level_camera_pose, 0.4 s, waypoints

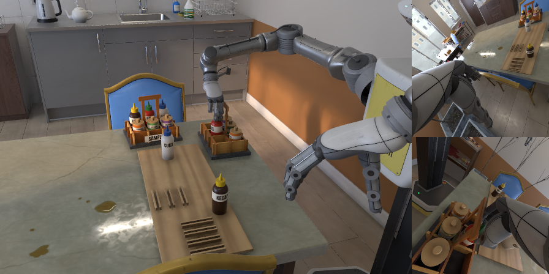R 55 623 1360, 1 100 -1, 17 -1 -99, 21, tips 15 32 134, 26 70 136, 6 69 135, -11 47 60. L 204 335 448, 0 100 0, 94 0 -34, 104, tips 9 10 133, 25 -112 135, 7 -113 135, -11 -113 131. Base. Camera 763, 1 47 88, 100 -1 0
R514656590501600499517499401021t500500500i500500500m500500500r500500500 L551584362500600500594500466104t500500500i500500500m500500500r500500500 B500500500

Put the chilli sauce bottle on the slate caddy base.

R514657590501600499517499401007t497519494i498489497m501492496
